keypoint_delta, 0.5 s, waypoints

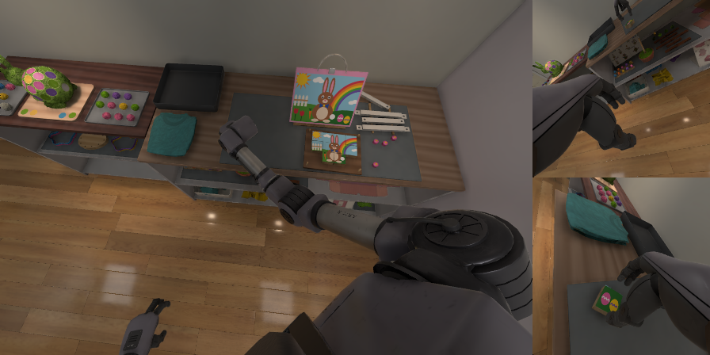R -158 757 461, 0 100 0, -68 0 73, 61, tips 15 9 124, 24 84 125, 5 85 125, -11 40 66, -27 38 59. L -320 731 -190, 0 100 0, 13 0 -99, 60, tips 15 -9 124, 24 -84 126, 5 -84 126, -11 -40 66, -27 -38 59. Base. Head -39 69. Camera 828, 0 93 36, 100 0 0

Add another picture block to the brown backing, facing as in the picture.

R501543501504500499495499503t500500500i500500500r500500500l500500500 L500500500499500504501500496t500500500i500500500m500500500r500500500l500500500 B500500500
